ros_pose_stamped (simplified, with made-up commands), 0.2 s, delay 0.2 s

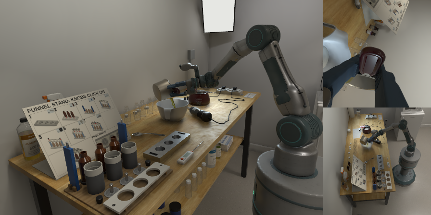R 695 -132 224, 88 44 -18, 12 16 98, 32. Base. Camera 85 952 484, 50 -81 -29, -86 -52 -4
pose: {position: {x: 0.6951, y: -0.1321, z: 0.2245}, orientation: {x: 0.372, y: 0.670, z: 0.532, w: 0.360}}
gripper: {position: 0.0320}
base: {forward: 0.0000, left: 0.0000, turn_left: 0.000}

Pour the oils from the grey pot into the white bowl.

pose: {position: {x: 0.6834, y: -0.1475, z: 0.2257}, orientation: {x: 0.368, y: 0.602, z: 0.604, w: 0.370}}
gripper: {position: 0.0000}
base: {forward: -0.0002, left: 0.0001, turn_left: 0.000}
